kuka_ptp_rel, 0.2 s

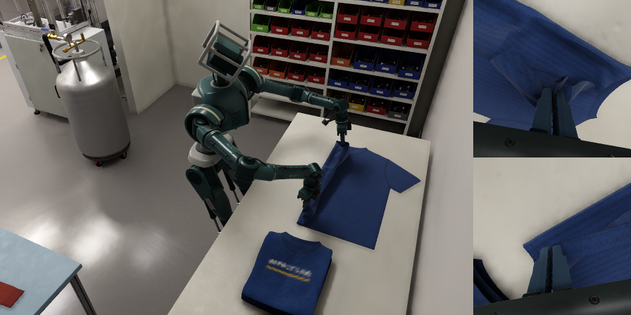R joints 84 32 -102 74 93 -78 60, 530 -193 880, -9 0 -100, 31 95 -2, 4. L joints 60 36 -50 79 57 -94 42, 580 265 939, 18 0 -98, -21 98 -4, 4. Torso joints 427. Base. Camera 802 -1417 2156, -35 70 -63, 90 43 -3

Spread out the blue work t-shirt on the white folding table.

R: PTP_REL {A1 -0.23, A2 0.16, A3 -0.07, A4 0.93, A5 -1.05, A6 0.51, A7 8.34}
R: GRIP(1.8)
L: PTP_REL {A1 -0.46, A2 -0.96, A3 0.48, A4 -1.38, A5 -0.14, A6 -0.83, A7 4.11}
L: GRIP(2.3)
